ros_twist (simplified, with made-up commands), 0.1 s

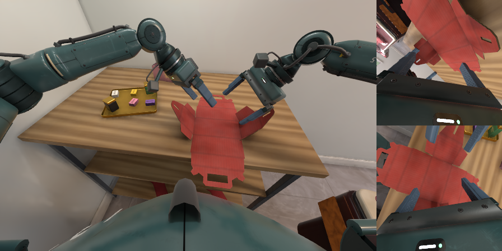R 451 -157 907, 10 57 -81, 88 33 34, 105. L 466 -50 927, -8 -62 -78, 84 37 -39, 110. Base. Head -1 46. Camera 110 -2 1176, 69 -1 -72, -2 -100 0

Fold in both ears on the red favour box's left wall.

right_twist: {linear: {x: 0.018, y: 0.117, z: -0.053}, angular: {x: -0.04, y: -0.50, z: 0.59}}
right_gripper: {position: 0.065}
left_twist: {linear: {x: 0.023, y: 0.134, z: -0.006}, angular: {x: -0.04, y: -0.43, z: -0.52}}
left_gripper: {position: 0.110}
cmd_vel: {linear: {x: 0.000, y: 0.000}, angular: {z: 0.00}}
head: {pan: 0.00, tilt: 0.00}
